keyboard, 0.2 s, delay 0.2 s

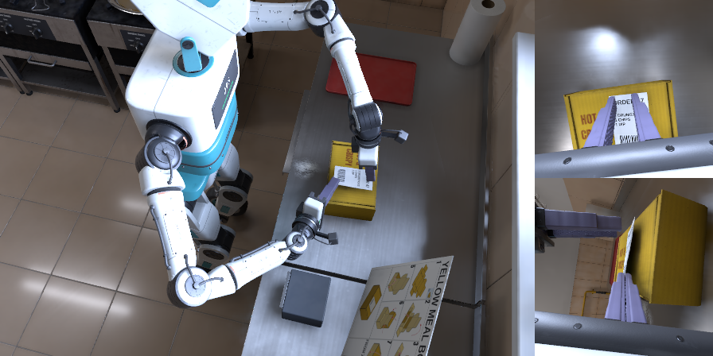R 166 1237 681, 49 23 84, -5 97 -24, 0. L 272 1212 702, 20 98 -3, -16 0 -99, 27. Base. Camera 2185, -2 87 49, 100 2 0

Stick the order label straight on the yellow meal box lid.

R> z15 L> f11 s1 i1
